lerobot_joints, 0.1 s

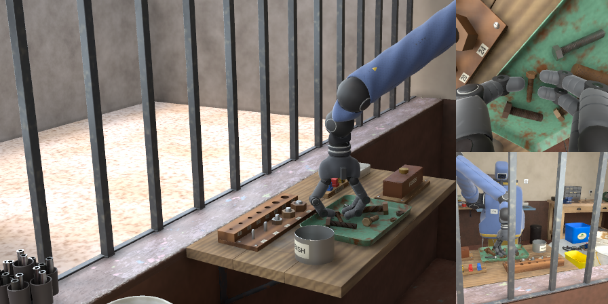R joints 127 4 -129 100 -49 31 -53, 730 98 9, 0 0 -100, -53 -85 0, 21, tips 0 -23 158, 15 21 160, -15 21 160. Torso joints 510. Base. Camera -481 1350 684, 78 -57 -27, -60 -80 -4
{"j1.pos": 127.5, "j2.pos": 3.5, "j3.pos": -128.7, "j4.pos": 100.3, "j5.pos": -48.5, "j6.pos": 30.8, "j7.pos": -52.9, "grip.pos": 14, "thumb_x.pos": 0.0, "thumb_y.pos": -22.8, "thumb_z.pos": 158.1, "index_x.pos": 15.2, "index_y.pos": 21.2, "index_z.pos": 160.1, "middle_x.pos": -15.2, "middle_y.pos": 21.2, "middle_z.pos": 159.7, "t1.pos": 510.4, "forward.pos": 0.0, "left.pos": 0.0, "turn_left.pos": 0.0}

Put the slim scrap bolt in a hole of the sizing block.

{"j1.pos": 126.5, "j2.pos": 3.9, "j3.pos": -127.8, "j4.pos": 100.1, "j5.pos": -49.7, "j6.pos": 30.1, "j7.pos": -53.3, "grip.pos": 14, "thumb_x.pos": 0.0, "thumb_y.pos": -23.0, "thumb_z.pos": 158.2, "index_x.pos": 15.2, "index_y.pos": 21.0, "index_z.pos": 160.0, "middle_x.pos": -15.2, "middle_y.pos": 21.3, "middle_z.pos": 159.6, "t1.pos": 510.1, "forward.pos": 0.0, "left.pos": 0.0, "turn_left.pos": 0.0}
